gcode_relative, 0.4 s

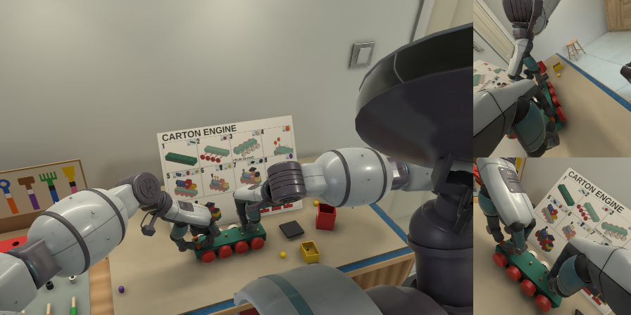R 645 31 67, 0 0 -100, 97 24 0, 0, tips 19 49 153, 25 63 154, 9 56 79. L 630 178 50, 0 -8 -100, -2 100 -8, 3, tips 24 -41 133, 27 -71 136, 9 -56 79. Base. Camera -66 326 822, 78 -28 -56, -33 -94 2

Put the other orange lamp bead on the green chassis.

T2 G91 G1 X-0.1 Y0.1 Z0.3 A0.0 B0.0 C0.0 S12.7
T2 M100 (thumb) -0.2 6.1 0.3
T2 M100 (index) -1.3 -9.5 -0.5
T2 M100 (middle) 0.0 0.6 6.5
